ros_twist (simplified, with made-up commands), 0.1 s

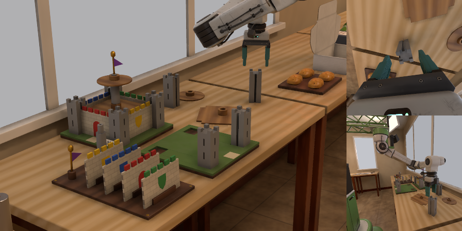R 656 -319 163, 0 1 -100, 90 44 0, 74. Base. Camera -371 1609 771, 56 -75 -35, -81 -59 -2

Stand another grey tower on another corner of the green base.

twist: {linear: {x: 0.000, y: -0.012, z: -0.002}, angular: {x: 0.00, y: 0.00, z: 0.00}}
gripper: {position: 0.074}
cmd_vel: {linear: {x: 0.000, y: 0.000}, angular: {z: 0.00}}
